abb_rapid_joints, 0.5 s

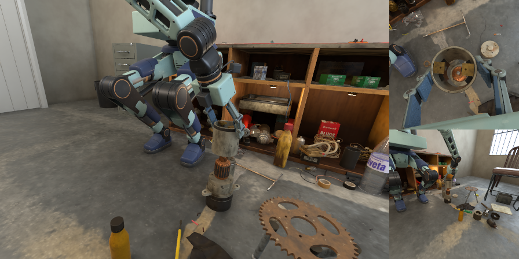R joints -3 98 52 99 115 -41 -81, 170 361 296, -52 15 -84, 29 96 -1, 85. Torso joints 38. Camera 692 529 477, -83 -45 -34, -49 87 5
MoveAbsJ [-3.2,97.6,51.7,99.3,114.9,-41.0,-81.5], vmax, fine, tool0;
g_MoveTo 85.0;
Set_torso [37.8];

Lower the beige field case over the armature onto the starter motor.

MoveAbsJ [-4.8,106.3,49.5,89.3,113.7,-40.4,-87.4], vmax, fine, tool0;
g_MoveTo 75.5;
